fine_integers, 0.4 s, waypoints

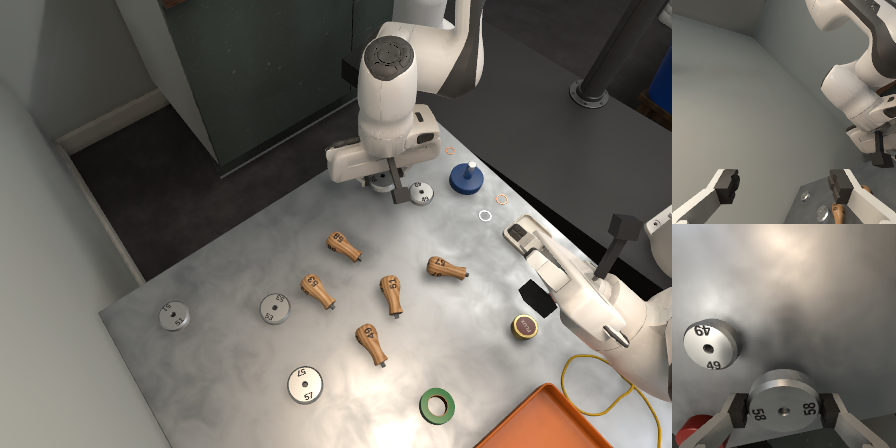R 402 -143 42, -2 5 -100, 87 -50 -4, 57. L 472 140 256, 19 -89 41, -60 -44 -67, 76. Camera 823 163 796, -33 -34 -88, -71 70 0
40240,-14335,4187,-26713,-15453,-183,5721,47159,14050,25569,6848,-13316,22450,7600

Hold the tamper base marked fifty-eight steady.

44249,-5604,17351,-22780,-13151,-2037,4721,47054,14284,25539,6871,-12974,22694,7600
